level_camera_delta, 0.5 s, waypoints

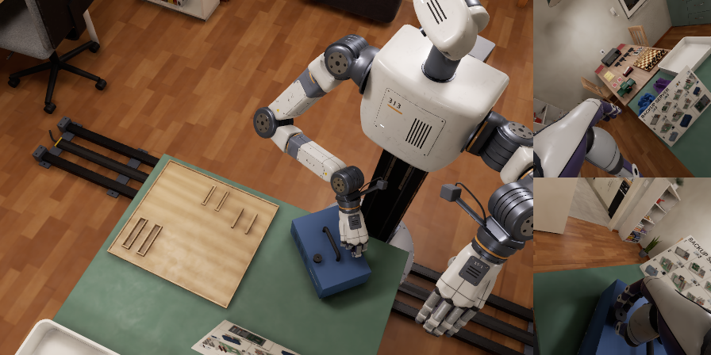R 294 1373 594, 1 100 -5, 24 -5 -97, 15, tips 11 32 123, 24 61 125, 6 64 125, -10 43 56, -22 42 51. L 336 884 284, 0 100 0, 62 0 79, 96, tips 15 12 123, 21 -106 124, 4 -106 125, -13 -107 122, -28 -104 102. Base. Camera 1487, 2 86 51, 100 -3 0

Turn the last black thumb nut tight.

R499500500500477500510t500495500i501506500m501506501r500500500l501500501 L500500501500500500500 B500500500
